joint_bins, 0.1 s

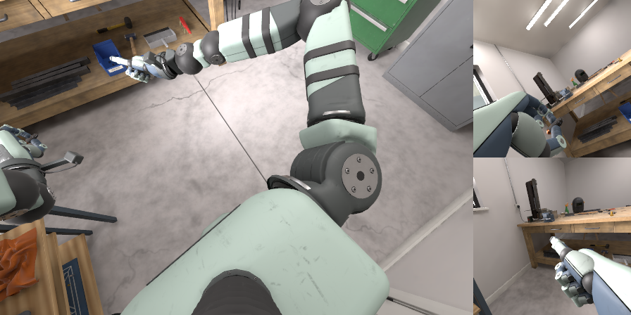R joints 113 45 53 103 0 6 -9, 597 -64 943, 9 86 -51, 100 -6 7, 0, tips 55 80 67, 19 34 50, 5 31 48, -10 29 45. L joints 147 -5 8 130 24 63 37, 566 182 962, 71 -12 -70, -70 -22 -68, 0, tips 14 -29 90, 16 -46 92, 5 -38 53, -9 -36 47. Torso joints 623. Base. Head -40 66. Camera 100 -39 1333, 31 -26 -91, -64 -76 0

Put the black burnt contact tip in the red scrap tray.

128 128 128 128 128 128 128 0 128 128 128 128 128 128 128 128 128 128 128 128 128 128 128 128 127 128 127 0 128 128 128 128 128 128 128 128 128 128 128 128 135 128 128 128 128 128
